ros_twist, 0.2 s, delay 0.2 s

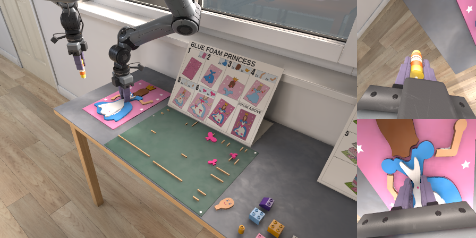R 238 -12 735, 0 0 -100, -47 -88 0, 20. L 285 243 829, 0 1 -100, -94 -34 0, 26. Base. Camera -641 -607 1391, 75 28 -60, 36 -93 0

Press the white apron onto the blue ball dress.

right_twist: {linear: {x: 0.000, y: 0.000, z: 0.010}, angular: {x: 0.00, y: 0.00, z: 0.00}}
right_gripper: {position: 0.036}
left_twist: {linear: {x: 0.000, y: 0.000, z: 0.000}, angular: {x: 0.00, y: 0.00, z: 0.00}}
left_gripper: {position: 0.015}
cmd_vel: {linear: {x: 0.000, y: 0.000}, angular: {z: 0.00}}
